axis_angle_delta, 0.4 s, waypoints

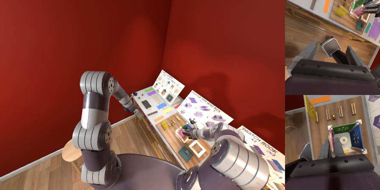R 445 -291 143, 41 35 -85, 64 -77 0, 18. L 430 134 345, 5 -41 -91, -63 -72 29, 94. Base. Camera 23 13 968, 70 13 -71, 18 -98 0

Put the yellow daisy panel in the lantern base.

right position: 0.0 0.0 0.4; rotation: -0.74 -0.34 -0.58 0.8; gripper: 1.8
left position: -0.1 0.0 0.0; rotation: -0.40 -0.92 -0.04 0.1
base: 0.0 0.0 0.0
